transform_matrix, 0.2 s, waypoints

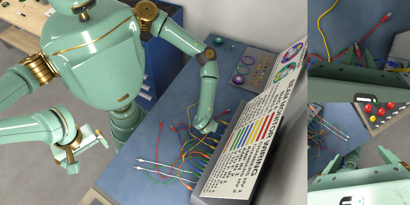R 419 -223 406, 0 0 -100, 0 -100 0, 110. L 431 302 28, -23 41 -88, 87 49 1, 32. Base. Camera 749 -115 993, -52 23 -82, 55 83 -11
right matrix: 1.000 0.000 -0.001 0.419 0.000 -1.000 0.000 -0.223 -0.001 0.000 -1.000 0.406; gripper: 0.110
left matrix: -0.436 0.871 -0.227 0.431 0.766 0.491 0.415 0.302 0.473 0.007 -0.881 0.028; gripper: 0.032
base: 0.000 0.000 0.000

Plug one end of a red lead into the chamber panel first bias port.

right matrix: 1.000 0.000 -0.001 0.419 0.000 -1.000 0.000 -0.223 -0.001 0.000 -1.000 0.405
left matrix: -0.436 0.870 -0.228 0.431 0.765 0.492 0.414 0.305 0.473 0.006 -0.881 0.022
